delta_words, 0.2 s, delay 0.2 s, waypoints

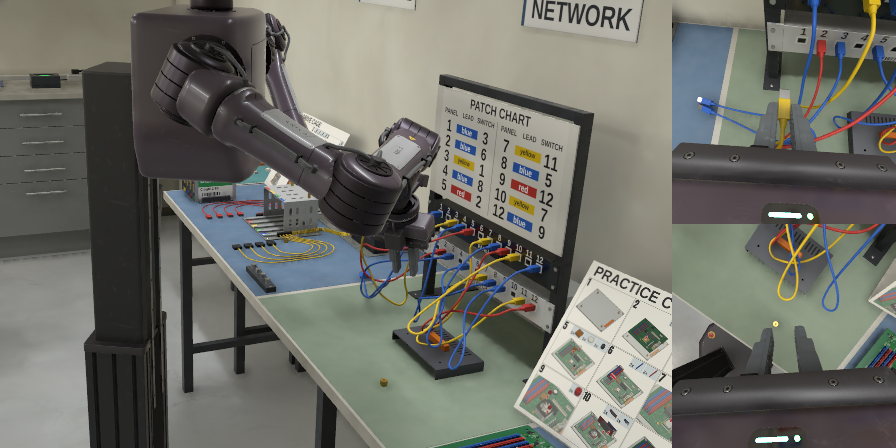R 154 541 1395, 16 93 34, 90 0 -43, 23. L 127 596 1795, 65 70 29, 41 0 -91, 13. Base. Camera 805, 1 31 95, 100 -4 0

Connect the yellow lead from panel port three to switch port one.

R right 1 tipaway 0 L right 59 down 21 away 24 cw 3 close 13 B501500500
